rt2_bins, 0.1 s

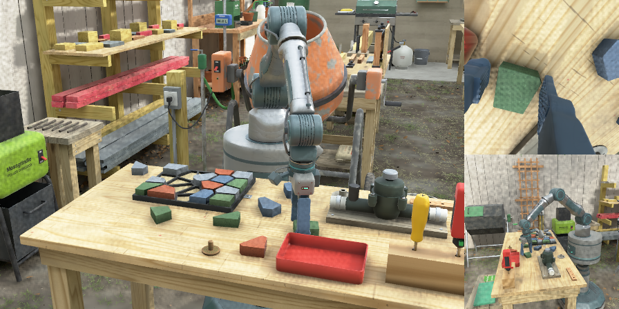R 623 92 29, -14 -2 -99, -98 -14 14, 65. Base. Camera 1851 46 625, -94 -9 -33, -10 100 -1

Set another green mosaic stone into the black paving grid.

0 128 128 128 128 128 128 130 128 128 128
